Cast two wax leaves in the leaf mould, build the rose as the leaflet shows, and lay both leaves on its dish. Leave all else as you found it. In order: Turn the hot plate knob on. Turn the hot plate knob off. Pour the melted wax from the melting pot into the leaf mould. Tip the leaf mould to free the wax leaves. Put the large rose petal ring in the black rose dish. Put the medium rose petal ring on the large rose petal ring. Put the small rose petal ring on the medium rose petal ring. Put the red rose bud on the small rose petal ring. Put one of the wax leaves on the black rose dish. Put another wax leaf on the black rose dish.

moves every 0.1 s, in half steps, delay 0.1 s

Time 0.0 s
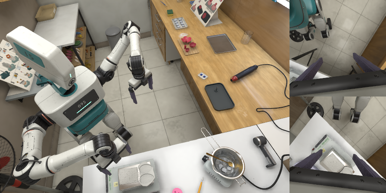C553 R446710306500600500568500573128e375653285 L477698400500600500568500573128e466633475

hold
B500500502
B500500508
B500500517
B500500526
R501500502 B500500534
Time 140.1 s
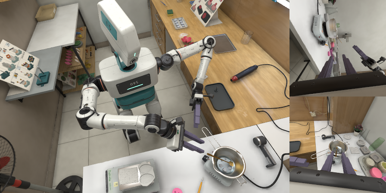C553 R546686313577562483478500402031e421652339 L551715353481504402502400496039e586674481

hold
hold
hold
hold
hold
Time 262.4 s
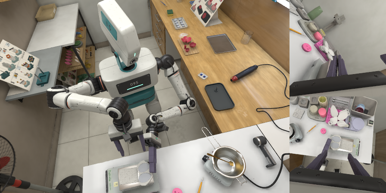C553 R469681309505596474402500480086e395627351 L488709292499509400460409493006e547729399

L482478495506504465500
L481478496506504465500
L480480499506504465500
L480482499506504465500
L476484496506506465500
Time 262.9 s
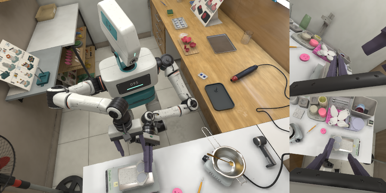C553 R469681309505596474402500480086e395627351 L483703291499515401432428490006e547718390

L475484497504506466500
L475486497503504465500
L473488498505504463500
L473488498506504465500
L475490497504504466500
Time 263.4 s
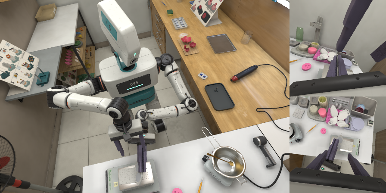C553 R469681309505596474402500480086e396627351 L475698291501520402409459490006e542705381

L475492497503502465500
L475496497505500463500
L473496498505500463500
L475496497503500465500
L475500497503500465500
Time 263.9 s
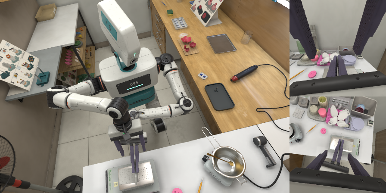C553 R469681309505596474402500480086e396627351 L468697290508522403401493490006e533695375

L475502497503500465500
L475504497503500465500
L475506497504502466500
L475506497506502465500
L475506497505500463500
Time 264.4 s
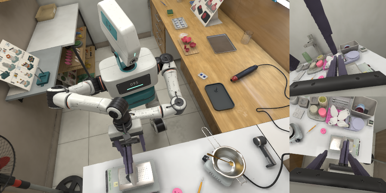C553 R469681309505596474402500480086e396627351 L462697289515522403403523491006e525689373

L477506498502500470500
L483504499502500477500
L491502501501500487500
hold
L500500500
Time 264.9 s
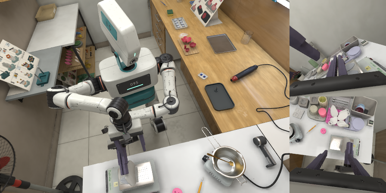C553 R469681309505596474402500480086e396627351 L457699289520520404412547491006e516685372

hold
hold
L504498500499500506500
L510498501499500513500
L518496502498500523500
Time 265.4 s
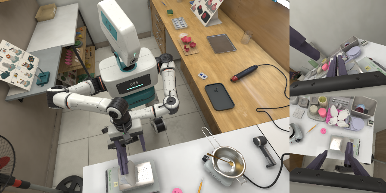C553 R469681309505596474402500480086e395627351 L457699289520520404411546491006e517685372

L525494503496500531500
L527492502495500537500
L527494502496500538500
L527494502495500537500
L528494503495498537500
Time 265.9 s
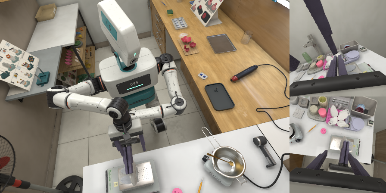C553 R469681309505596474402500480086e395627351 L463697289513522403402517491006e527690373

L528496503495498537500
L528500503497500535500
L530504502497500535500
L531504504495500537500
L531506504495498537500
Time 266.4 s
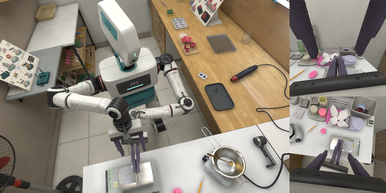C553 R469681309505596474402500480086e395627351 L472697290505522403403479490006e540700379

L530508502495498537500
L528512503495496537500
L528514503495496537500
L530514502495496537500
L530512502495496537500
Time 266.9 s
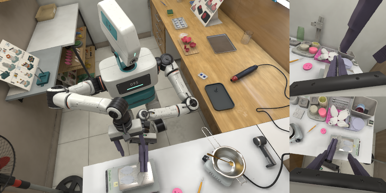C553 R469681309505596474402500480086e395627351 L480700291500519402417446490006e547711386

L528514503495494537500
L524518504492494536500
L524520504492494536500
L521522503492496536500
L521522503492496536500
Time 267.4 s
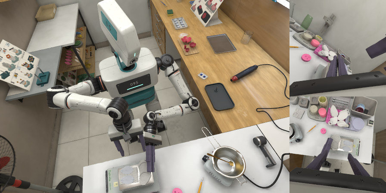C553 R469681309505596474402500480086e395627351 L488704292499513401441420490006e550723395

L519522504495496537500
L517522504495496537500
L514526503492496536500
L511530502492498536500
L508532502492500536500
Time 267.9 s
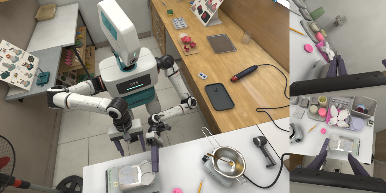C553 R469681309505596474402500480086e395627351 L492711293499506400473404494006e548734405

L506532501493500533500
L503530501494500528500
L500522500496500519500
L502514499498500511520
L500506500499500506500
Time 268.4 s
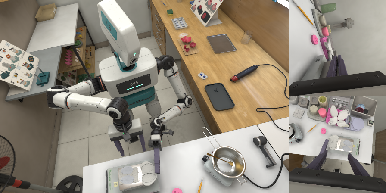C553 R469681309505596474402500480086e395627351 L493719293498501400498400500006e544741413

L500502500
hold
hold
L505500508
L515500519
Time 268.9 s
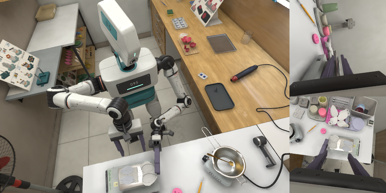C553 R469681309505596474402500480086e395627351 L493719293498500400500400500026e544741413

L522500526
L522500526
L515500519
hold
hold
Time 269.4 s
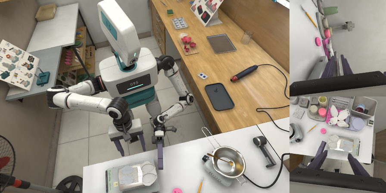C553 R469681309505596474402500480086e395627351 L498719299498500400500400500026e549742419

L507478500
L516452502
L525426505e534464476
L533410507500500500503e543454470
L546408513503500501500
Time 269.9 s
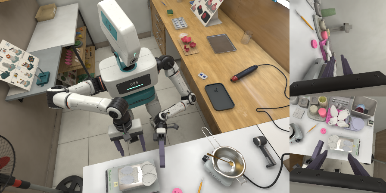C553 R469681309505596474402500480086e395627351 L501710300498500400500400500026e553737416

L560420519508498502511
L575440528513498506500
L587460535517498508520
L596480538519496507500
L598496541522496508509
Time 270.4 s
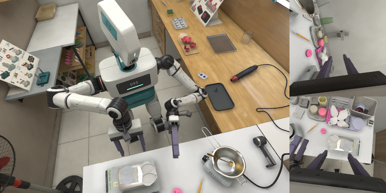C553 R469681309505596474402500480086e395627351 L519691306499509400503400491046e569722415

L599504543523496509500
L599504543523496509509
L599504543524496508500
L599504543524496508510
L598504544523496509500
